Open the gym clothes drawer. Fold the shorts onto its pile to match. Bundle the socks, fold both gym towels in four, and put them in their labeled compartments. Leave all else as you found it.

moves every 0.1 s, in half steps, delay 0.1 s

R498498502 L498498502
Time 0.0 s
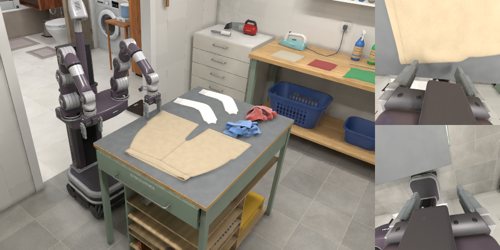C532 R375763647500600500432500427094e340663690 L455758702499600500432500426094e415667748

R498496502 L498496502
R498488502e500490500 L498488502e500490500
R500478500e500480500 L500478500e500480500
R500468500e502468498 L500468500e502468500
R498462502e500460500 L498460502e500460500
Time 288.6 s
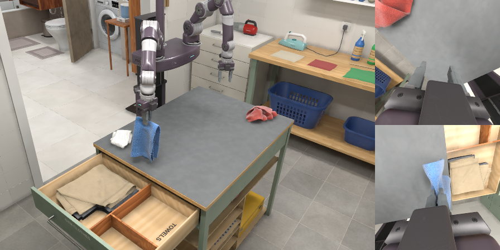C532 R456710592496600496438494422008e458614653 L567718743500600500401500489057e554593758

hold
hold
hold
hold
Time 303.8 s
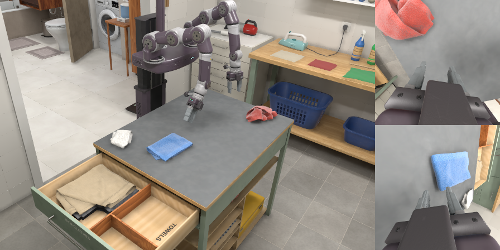C532 R509741653464582455449442436042e520625686 L583729725506599490409501458057e560606751

L549530443489472493497
L547530443487472493500
L545528448487472495500
L536524458489478495500
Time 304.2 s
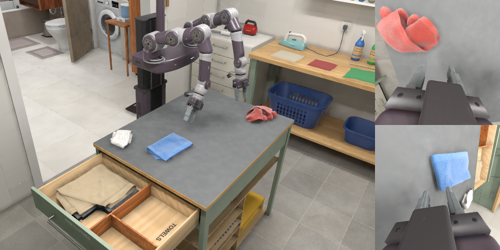C532 R509741653464582455449443436042e520625686 L593736713513598485420501440054e564616747

L525516471494484497500
L513506485
L504500496498498498500
hold
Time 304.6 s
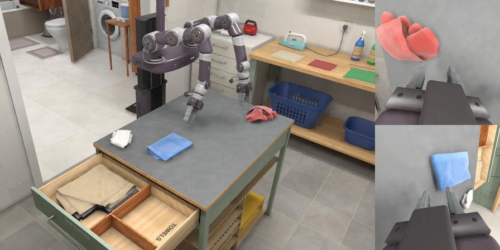C532 R509741653464582455449442436042e520625686 L598739708516597483426500433054e565622744

L498498502
R498498502 L502500500500498500500
L512514495500494500500
L521532488500490500497
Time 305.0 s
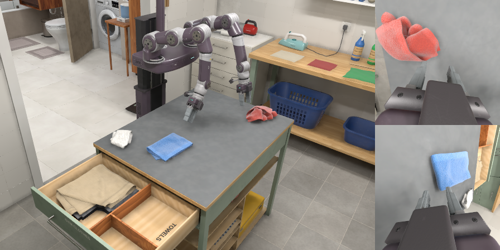C532 R508741653464582455449442436042e520625686 L598739707516597482427500432054e565623744

L532548481502484502500
L538556478502480502497
L535556483502478502500
L527550487500480502500
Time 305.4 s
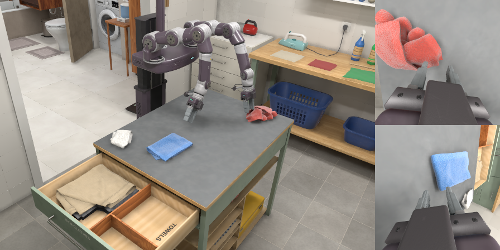C532 R509741653464582455449443436042e520625686 L605750703517598486435500424049e568635742

L517542490500484500500
L510536495
L504530498500496498500
L502528500
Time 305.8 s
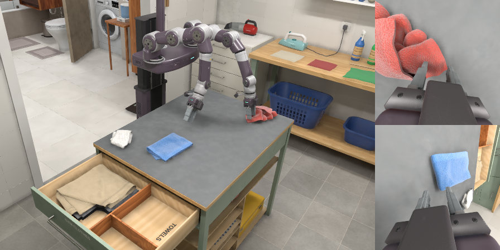C532 R509741653464582455449443436042e520625686 L609759701517598489443500418049e569647741

L500524500498500500500
L500518502
L500512502500500500497
L500510502500500500496
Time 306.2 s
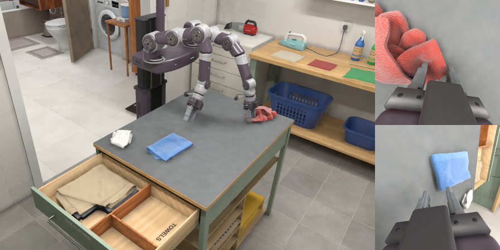C532 R508741653464582455449443436042e520625686 L610763701517598488443500418048e569653741

hold
L498508500498500502503
hold
hold
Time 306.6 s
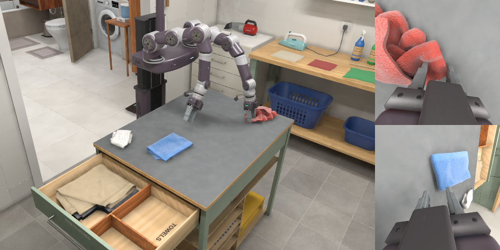C532 R508741653464582455449443436042e521625686 L610764701518598488444500417048e569654741

hold
hold
L498506502498502502493
hold
hold
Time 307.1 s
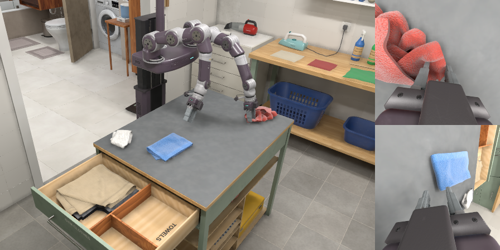C532 R508741653464582455449443436042e521625685 L610764701518598488443500418041e569654741

L496506502500500500500
L496506502500500500493
hold
hold
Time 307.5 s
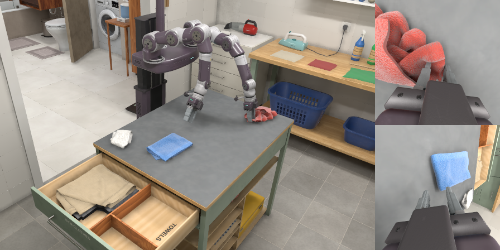C532 R508741653464582455449442436042e521625686 L610764701518598489443501418034e569654741

hold
L496506502498500502493
hold
hold
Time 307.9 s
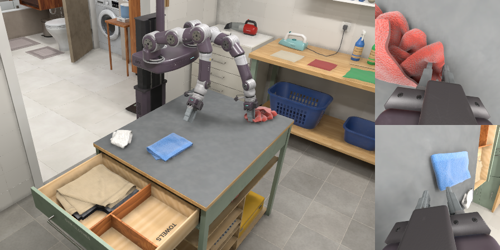C532 R508741653464582455449442436042e521625686 L610764701518598488443501418028e569654741

hold
L496506502500500502493
hold
hold
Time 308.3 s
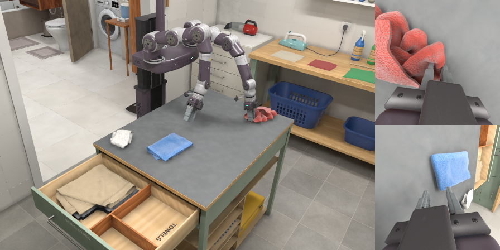C532 R508741653464582455449442436042e521625686 L610764701518598488443501418021e569654741

hold
L496506502498500500492
hold
L496506502500500502500
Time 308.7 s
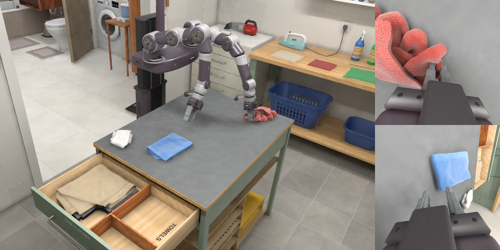C532 R508741653464582455449442436042e521625686 L610764701518598488444500417015e569654741

hold
L496506500500500502493
L496506502500500500493
L496506502500502500495
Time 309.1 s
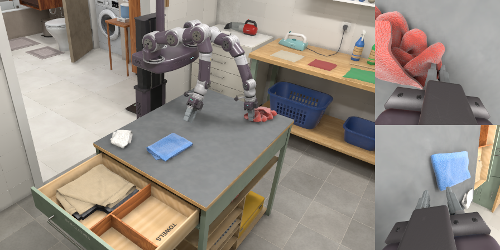C532 R508741653464582455449442436042e521625686 L610764701518598488444500417010e569654741

L496506502500502502495
L496506502500500502500
hold
hold
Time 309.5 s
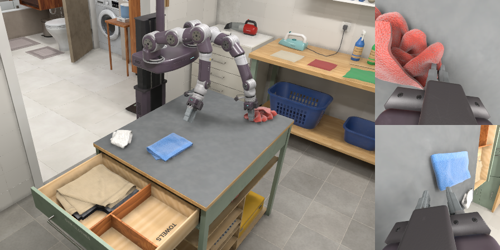C532 R508741653464582455449442436042e520625686 L610763701518598488443500418008e569654741

hold
R498498502500500500503 L494500505
R498496502500500500506 L492490505
R498494502 L490480505
R498492504 L490468503
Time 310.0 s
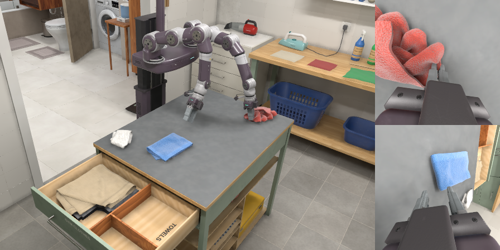C532 R508741653464582455449443436048e520625686 L609762701517598488443500418007e569652741

R499492506504498498500 L488460503500502500500
R499490508508494497504 L486456503500506500500
R501490510514488495500 L484456503500512500500
R501490512517482492500 L484454502500516498500
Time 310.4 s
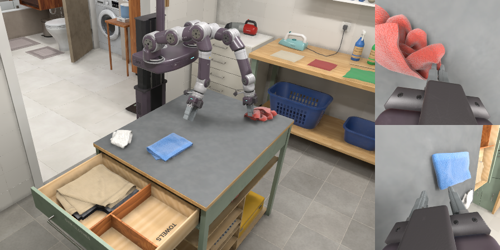C532 R509739654467584457451446432052e519622686 L607754701517598488441500420007e569644741

R501488514521480490500 L484454502500518498500
R502488516521480490504 L482452504500518498500
R502488516521480490500 L478450504500518498500
R502486518521480492500 L476450504500520498500
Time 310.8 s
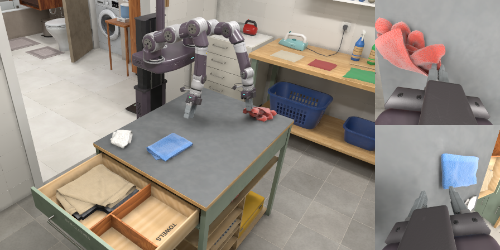C532 R510737656479591466458460418056e515616684 L604745702517597485431501428007e567633741

R502486520521480492500 L478448504500520498500
R502486520521480490503 L478448504500518498500
R502488518521480490500 L476448504502518498500
R502488520521480490500 L474448506502520498500
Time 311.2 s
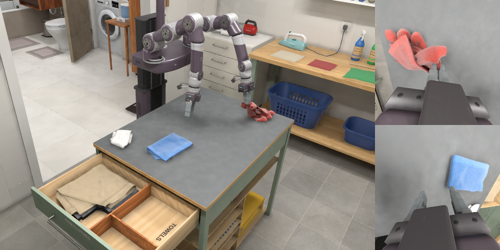C532 R510734660489597478469475408059e509610681 L599734702517597482422502438006e564622743

R504490520519480490500 L474446506502522498500
R504490518517480488500 L476446506500522496500
R504490518517480486500 L476444506499522494500
R504490520517478484500 L475444508501524494500
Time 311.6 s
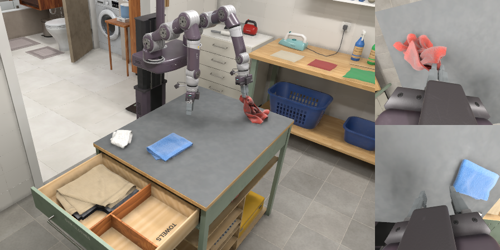C532 R512732663499600490482490402059e504606679 L594723703517597480413505450006e559612746

R504492522515478485500e470496497 L473442509501526494500e487472509
R502492524515480485500e466500503 L473440509501526492490e487474509
R501492528515478485500e468502501 L471438511501524492500
R500490526517478484500e473502494 L471436511501524492500e481472516
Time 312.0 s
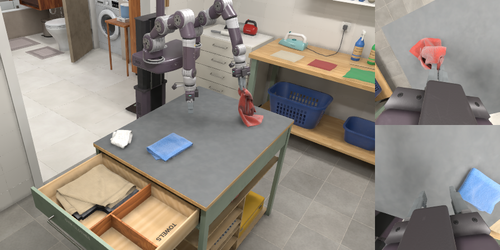C532 R513730667510599501498502400059e498605678 L589711705518596478406510467006e554601750

R504492524517478484500e479504490 L471438509501526492500
R506492522517478484500 L471436509501526492500
R506492522515480485500 L471436511501524494500
R506492520515480485500 L473438511501526494500
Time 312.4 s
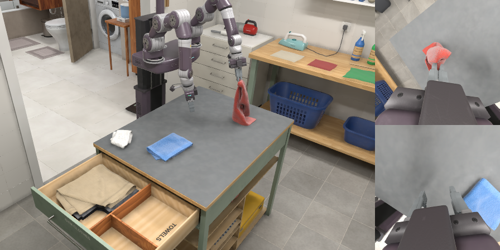C532 R514728671520597515515512402059e493605677 L583698706520595475403516484005e546591757

R506494520515478485500 L473438513501526492500
R508494517514478483500 L473438513501526492500
R509494515512480481500 L475438512501524492500
R509496515510482479500 L477440512501522492500
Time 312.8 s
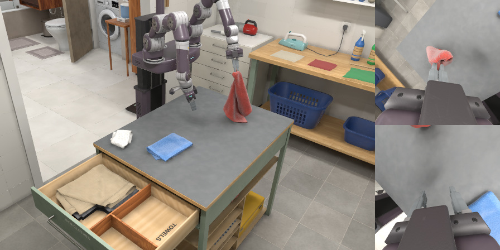C532 R516727674528592528532519407059e490607674 L578685708520594472402521502005e539583765

R509496513508482477500 L479440512499522492500
R509496513508482475500 L479440512499522492500
R509496513508482475500 L479442512501522490500
R509494513506482477500 L479442512501522490500
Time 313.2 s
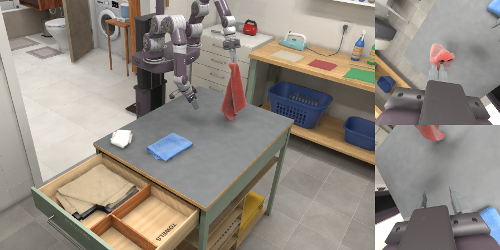C532 R518727677538584538547518414059e488610670 L573673710521592468405527517005e532577774

R507494513506482477500 L481440510499520490500
R507496513508482475500 L481440512499520492500
R507496513508482475500 L479442512501522492500
R507494511506482477500 L479440512501522490500
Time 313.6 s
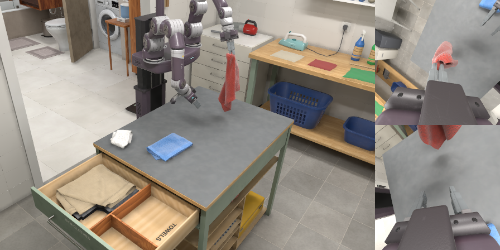C532 R520726679545575548561513422059e486615667 L569661712522591465411534531005e525573783

R505494512506482477500 L481440512501522490500
R505494514508482477500 L483442514499520492500
R505494510506486481500 L487454511499516494500
R503496508503490486500 L491466509499512494500
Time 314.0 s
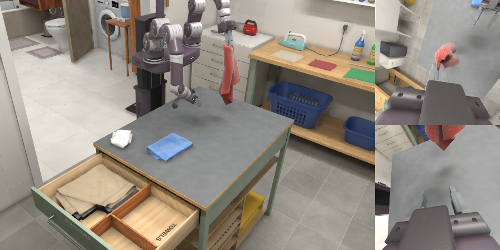C532 R521725681550565558572506431059e485620663 L565649714523589461419540543005e520571791

R501498506 L494482505500508496500
L496492504
R500498502500500500500
R500498502
